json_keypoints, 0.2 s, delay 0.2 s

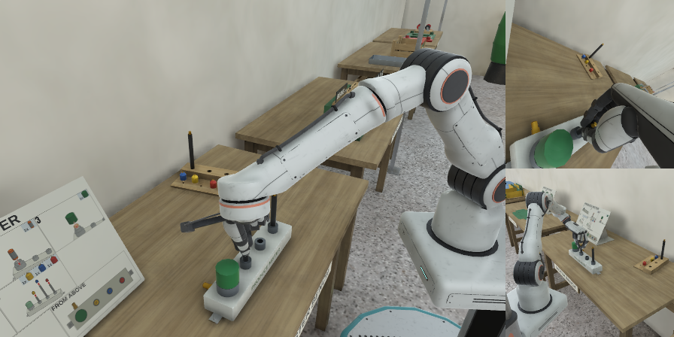R 632 111 113, -15 -12 -98, 22 -97 8, 0, tips 20 57 175, 33 75 177, 7 81 177, -14 61 80, -31 59 73. Base. Camera 585 794 697, 3 -88 -48, -100 -4 1
{"arm": {"points": [650.2, 125.1, 230.4, 630.2, 120.8, 111.7, 634.6, 101.2, 113.4], "thumb": [20.5, 56.6, 174.8], "index": [33.4, 75.3, 177.1], "middle": [6.7, 80.9, 176.7], "ring": [-14.2, 60.8, 80.3], "little": [-30.9, 59.3, 73.0]}, "base": [0.0, 0.0, 0.000]}

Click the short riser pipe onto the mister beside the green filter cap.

{"arm": {"points": [647.7, 125.5, 211.9, 626.7, 121.3, 93.4, 631.1, 101.8, 95.0], "thumb": [25.5, 90.3, 160.0], "index": [29.4, 58.5, 170.2], "middle": [7.7, 62.7, 168.9], "ring": [-15.0, 60.9, 79.7], "little": [-30.9, 59.3, 72.1]}, "base": [-0.1, 0.0, 0.000]}
